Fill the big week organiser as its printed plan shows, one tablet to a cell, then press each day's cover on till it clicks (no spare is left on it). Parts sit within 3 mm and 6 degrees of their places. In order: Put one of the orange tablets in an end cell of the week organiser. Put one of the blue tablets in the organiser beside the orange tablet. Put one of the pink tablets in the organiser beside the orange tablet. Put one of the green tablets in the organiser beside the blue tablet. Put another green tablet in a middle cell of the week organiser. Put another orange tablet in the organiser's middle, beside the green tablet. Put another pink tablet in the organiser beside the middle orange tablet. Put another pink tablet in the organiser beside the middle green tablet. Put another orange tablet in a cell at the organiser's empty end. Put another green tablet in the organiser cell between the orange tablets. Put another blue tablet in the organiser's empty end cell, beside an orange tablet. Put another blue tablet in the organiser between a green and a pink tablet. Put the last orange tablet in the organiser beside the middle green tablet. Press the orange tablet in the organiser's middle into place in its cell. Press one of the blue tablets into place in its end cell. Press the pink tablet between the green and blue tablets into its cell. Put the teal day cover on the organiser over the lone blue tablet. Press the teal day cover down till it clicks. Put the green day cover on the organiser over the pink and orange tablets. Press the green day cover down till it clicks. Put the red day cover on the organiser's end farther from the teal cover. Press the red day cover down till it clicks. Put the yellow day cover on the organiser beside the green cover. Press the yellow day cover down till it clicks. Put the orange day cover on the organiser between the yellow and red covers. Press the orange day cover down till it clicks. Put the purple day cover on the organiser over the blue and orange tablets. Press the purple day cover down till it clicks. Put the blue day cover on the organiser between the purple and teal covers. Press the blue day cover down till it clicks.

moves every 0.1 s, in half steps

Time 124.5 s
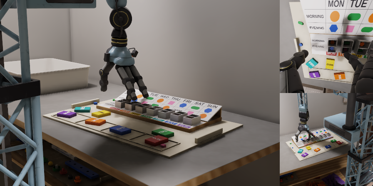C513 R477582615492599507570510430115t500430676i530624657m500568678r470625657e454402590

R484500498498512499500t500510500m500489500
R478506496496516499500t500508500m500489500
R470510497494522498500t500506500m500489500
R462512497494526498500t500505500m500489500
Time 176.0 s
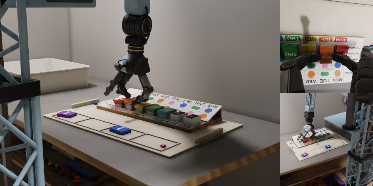C513 R493588606494600506427492568034t500470657i530615665m500527660r470611668e493406578

R503506500
R500506500
R500504500t500501500i500501499
Rm500499500
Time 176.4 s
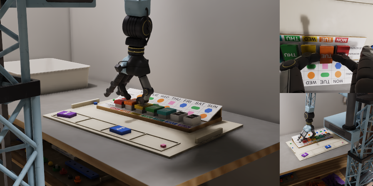C513 R494590606494600506427492568034t500470658i530614666m500527660r470611668e493407578

Rt500499500i500501500m500501500
hold
Rt500498500m500501500
Rt500498500m500502500
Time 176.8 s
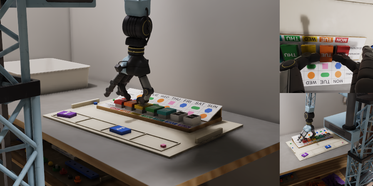C513 R494590606494600506427492568036t500469657i530615665m500528660r470611668e493407578

Rt500497500i500499501m500503500
Rt500497500i500500501m500502500
R500502500
Rt500498500
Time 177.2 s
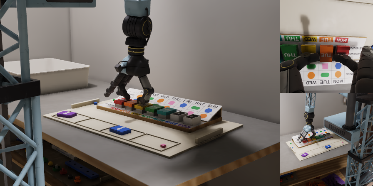C513 R494590606494600506427492568040t500467657i530614666m500530660r470611668e493407578

hold
hold
R500492500
R499486502499500502500t500499501
R487486510500500503500i500504497r500503498
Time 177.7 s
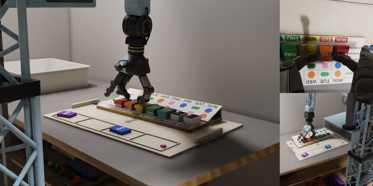C513 R493588606494600506427492568041t500466657i530613667m500530660r470611668e493406578

R476492522502500504500t500501501i500507494r500508494
R470500527504500505500i500506495m500501500r500511492
R474504525i500505496r500510492
R482510514503500502500i500505496r500506495
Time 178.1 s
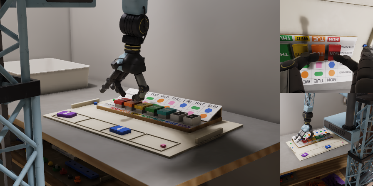C513 R488588611491599507428489568041t500467658i530617664m500531660r470622660e492406578

R492514507i500505496r500502498
R499522502i500505495r500504496
R500528500i500504496
R499536502t500498502i500504496
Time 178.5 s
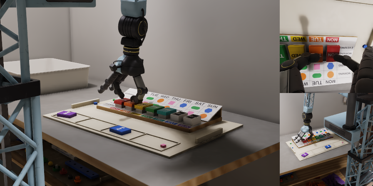C513 R488590611492599508428489568039t500469655i530620661m500531660r470622660e492408579

R496540502i500503497
R495538504t500496506r500505496
Rt500495508
Rt500495510i500503497r500502498
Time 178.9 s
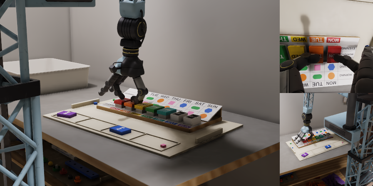C513 R488591611494600507428491568039t500469652i530619662m500531658r470624657e490409581

Rt500494510i500503497m500500502
Rt500493511i500506494
Rt500493512m500500502
Rt500492513m500500503
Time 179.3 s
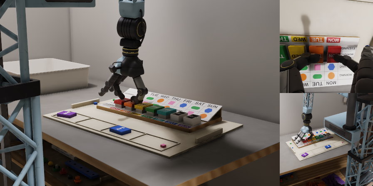C513 R488591611494600506428491569038t500470653i530618663m500531659r470624657e489409582

R495522504t500491513
R495498504t500490513
R489482502504504508500t500489512
R482478494504512505500m500500499
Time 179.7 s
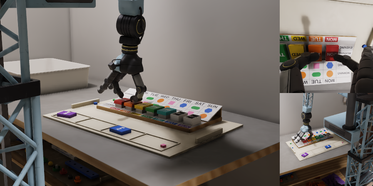C513 R487588612493600507428490569043t500465663i530619662m500531662r470624657e489406580

R460482480502528504500
R430490473502546501500t500499499
R404502468500564500500t500505493m500500499
R386512462500576500500t500507492
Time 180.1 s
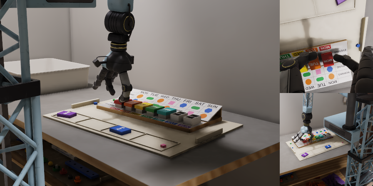C513 R475586607495599509451489587047t500461665i530619662m500531660r470624657e482403582

R378518456497584500500e438514533
R376522455497586500500e446524532
R382524457497582500500e455532531
R390524460497574500500e466538529
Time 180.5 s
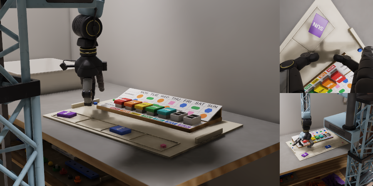C513 R451590599501600509508491599041t500467659i530619662m500531660r470624657e470407588

R411520469497560500500e480538523
R431518476499548502500e491534518
R453514483499532502500e496528512
R472510491499518502500e500518507
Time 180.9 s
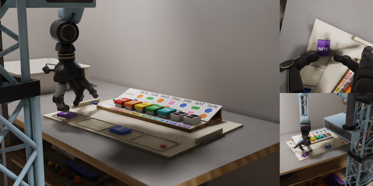C513 R436593593503600507542492590041t500467659i530619662m500531660r470624657e467413592

R488506496500508500500
hold
hold
hold
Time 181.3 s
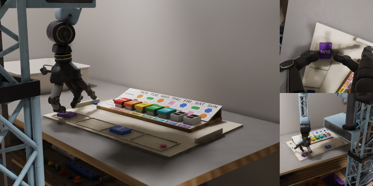C513 R435594593504600507545492589041t500467659i530619662m500531660r470624657e468415593

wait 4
R500500500t500495501m500505502
Rt500496499m500500501
Rt500501499m500499499
Rt500500501i500505496m500496498r500498501
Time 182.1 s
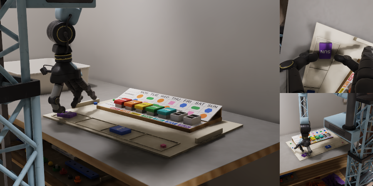C513 R435594593504600507545492589045t500464658i530619662m500532661r470624657e468415593

Rt500499500i500506495m500499499r500500499
Rt500502500r500501499
Rt500504499i500502498m500498500r500499501
Ri500497502r500497503
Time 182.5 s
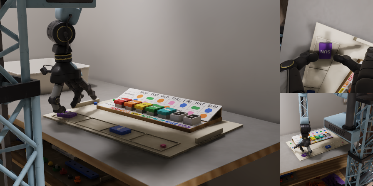C513 R435594593504600507545492589041t500466658i530624658m500530660r470624657e468415593

Rt500501500i500501499m500501501r500501500
hold
hold
R501512498
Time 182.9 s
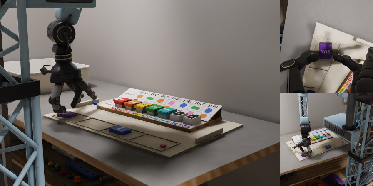C513 R435594593504600507545492589040t500467658i530624657m500531660r470625657e468415593

R501522496
R501524496
R500516500
hold
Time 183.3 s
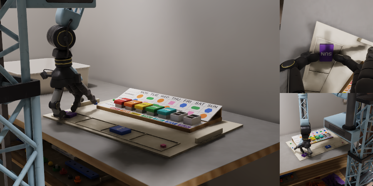C513 R435598593504600507545492589041t500467658i530625657m500531660r470625657e469419594

hold
hold
Rt500504500m500496500
Rt500505500m500495500
Rt500505500m500495500
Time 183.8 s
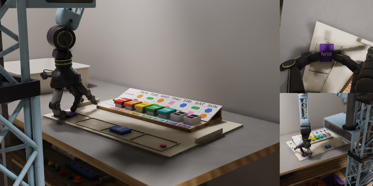C513 R435598593504600507545492589037t500469658i530625657m500529660r470625657e469419594

Rt500501500m500498500
Rt500500499i500498502m500496498r500498501
Ri500495504r500496504
Rt500501499i500494505r500493506
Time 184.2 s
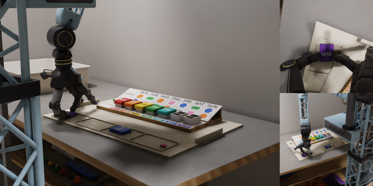C513 R435598593504600507545492589034t500470658i530621660m500527660r470622659e469419594

Ri500495504r500492506
Ri500493505
Rr500495504
Ri500494504r500496503
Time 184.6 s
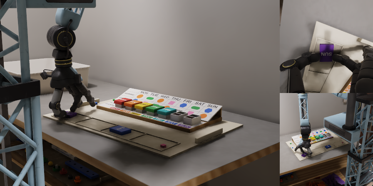C513 R435598593504600507545492589034t500470658i530615665m500527660r470615665e469419594

R503498500
R510486497500498500500
R522470494500494500500
R548458486500484500500
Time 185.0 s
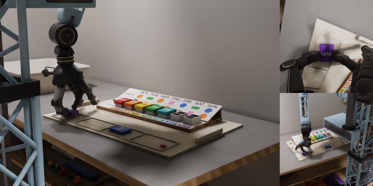C513 R438595592504600507543492590034t500470658i530612667m500527660r470611667e470416593

R578456479500474500500
R608464468499464502500
R627470463499458502500
R634478460500456500500e595466439
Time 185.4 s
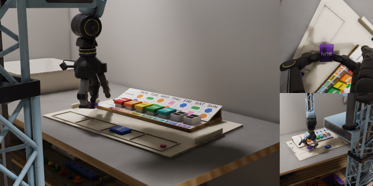C513 R459588586501600508518492598034t500470658i530612667m500527660r470611667e481406584

R634482460500456500500e592472436
R636488462500454500500e584480438
R637490463498454499500e581482435
R636494462498456499500e580486433
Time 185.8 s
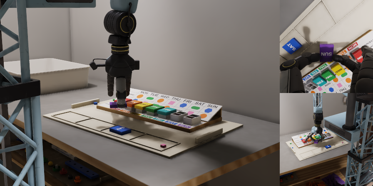C513 R486585578498600507486492599034t500470658i530612667m500527660r470611667e499401571

R634494460500456500500e577490430
R636496462500456500500e574494428
R636496462500456497500
R636498462500456497500
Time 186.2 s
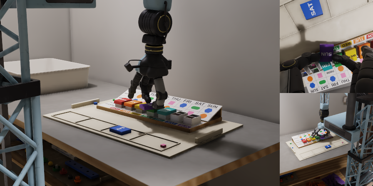C513 R513584570496600507456492590034t500470658i530612667m500527660r470611667e515400556

R635500463501456498500
R626502464500458500500
R611506468500464500500
R585510476500472500500
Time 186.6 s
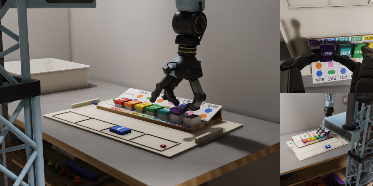C513 R537585563494600506433492574034t500470658i530612667m500527660r470611667e528402540

R562512484501480498500
R538512489500488497500
R519510494500494497500
R504506501500498500500
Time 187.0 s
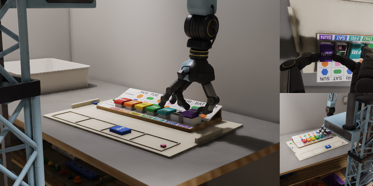C513 R544588561494600505427492568034t500470658i530612667m500527660r470611667e533405535

R502502501
R500500500500500500500
hold
hold
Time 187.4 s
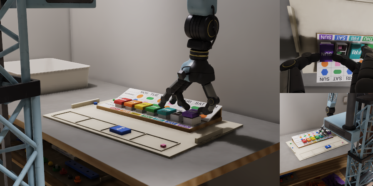C513 R544588562494600505427492568034t500470658i530612667m500527660r470611667e534406535

hold
hold
R500502500
R500504500
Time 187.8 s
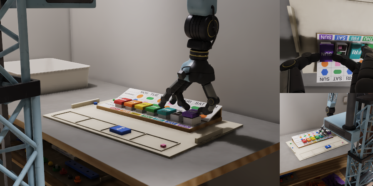C513 R544588562494600505427492568034t500470658i530612667m500527660r470611667e534406535

R500508500
R500510500
R500510500
R500508500i500499501m500498500r500499500
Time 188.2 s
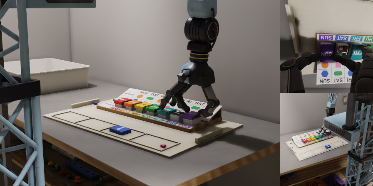C513 R544590562494600505427492568034t500470658i530612667m500527660r470611667e534407535

Rt500501500i500499500m500499500r500499500
Rt500499500i500500499m500501500r500501500
Ri500501499
Rt500498500i500502499m500502500r500501499
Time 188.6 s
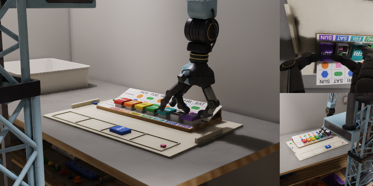C513 R544590562494600505427492568035t500469658i530611666m500527660r470612667e534408536

Rt500497500i500506496m500504500r500506495
Ri500508494r500509493
Ri500509494r500510492
Ri500507495r500507495
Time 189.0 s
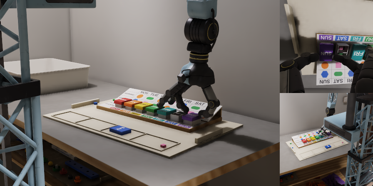C513 R544590562494600505427492568041t500467658i530622660m500531660r470621660e534408536

Ri500505496r500504496
Rr500502498
Ri500503497
Rr500501499
hold
R500494500i500504496
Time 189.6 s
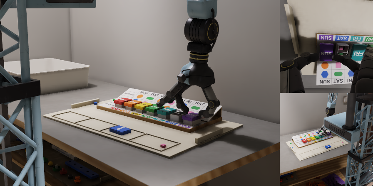C513 R544590562494600505427492568041t500467658i530622660m500531660r470624657e534408536

R500484500
R492480504502500501500
R478486513503500502500
R468496519504500505500i500503497
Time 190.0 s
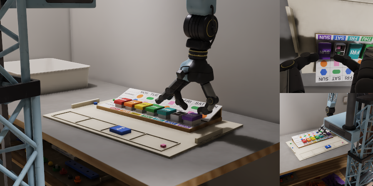C513 R542587562494600506427491568041t500467658i530622660m500531660r470624657e534405535

R467502521504500505500
R475506514
R487510508503500502500
R495518504i500505496
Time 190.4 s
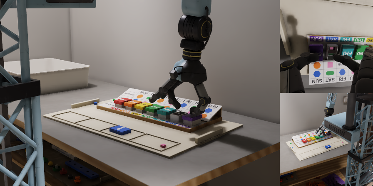C513 R537588565491599508427489568041t500467658i530621660m500531660r470624657e534407535

R500526500
R499532502i500503497
R496538502t500498503
R495538504
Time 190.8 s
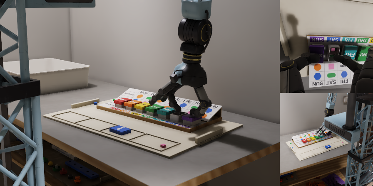C513 R538591565493599508428489568038t500470652i530625657m500531660r470624657e534409537

Rt500496507
Rt500495508
R492532504t500494509
Rt500494511
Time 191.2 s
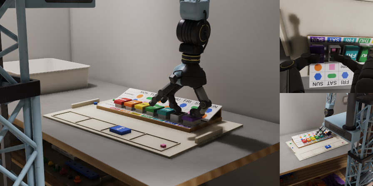C513 R538591565494600506428491568038t500470651i530625657m500531660r470624657e532409540

Rt500493512
Rt500492513
R492528504t500491513
R492506504t500489513
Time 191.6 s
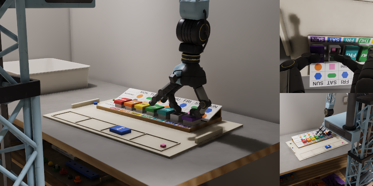C513 R538591565494600506428492568037t500471654i530625657m500531660r470624657e532408540

R490484503504500508500t500488513
R484480498504510508500t500489511
R476482489504522505500t500491507
R453490480503540502500
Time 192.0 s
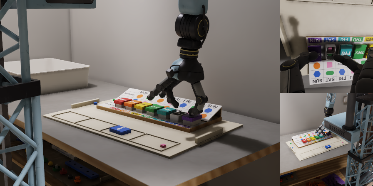C513 R535587565493599508432489573048t500460666i530625657m500531660r470624657e532404537

R432494474502558501500t500500499
R413498470500574500500t500506493
R404502468500584500500t500507491
R399508465497588500500t500506493e493510522
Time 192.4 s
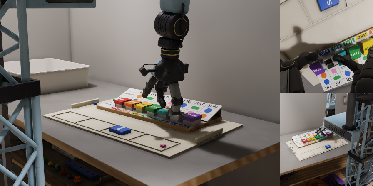C513 R519586560497599511474489596044t500464662i530625657m500531660r470624657e527402542

R399510465497586500500t500503497e506522512
R400512463497586500500t500501499e516534505
R402514464499586502500e527548498
R408516466499580502500e534560491
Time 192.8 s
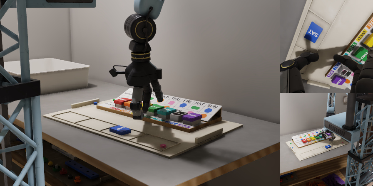C513 R499588552503600508534491594042t500466658i530625657m500531660r470624657e530408543

R419518472499570502500
R437522478499554502500
R455522487499538502500
R474520491499520502500
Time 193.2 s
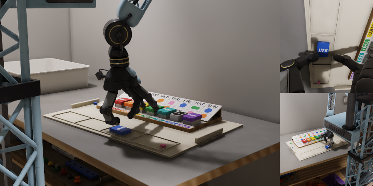C513 R486592548506600505568492573042t500466658i530625657m500531660r470624657e536420542

R488514496502508501500
R497508500502502501500
R500504500
hold
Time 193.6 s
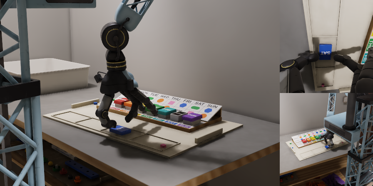C513 R484594547505600506571492570042t500466658i530625657m500531660r470624657e538424541

hold
hold
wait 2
R497512500
R497522500500502500500
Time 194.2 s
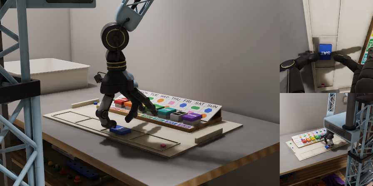C513 R484595547505600506571492570042t500466658i530625657m500531660r470624657e538425541

R497524500
R500516500
hold
R500502500
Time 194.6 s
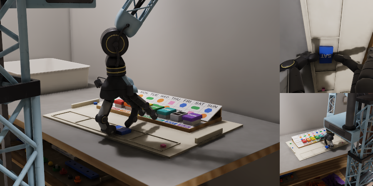C513 R484598547505600506572492569042t500466658i530625657m500531660r470624657e539429542

hold
Rt500505500m500497500
Rt500506500m500495500
Rm500495500
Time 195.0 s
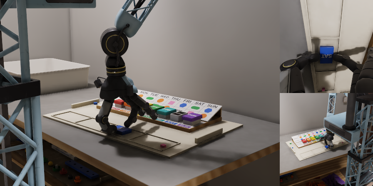C513 R484598547505600506572492569036t500470658i530625657m500529660r470624657e539429542

Rt500504499m500495500
Rt500499499i500499501m500498499
Rt500500499i500495504m500497499r500497503
Ri500493506m500497498r500495504
Rt500502499i500492506m500497499r500494505
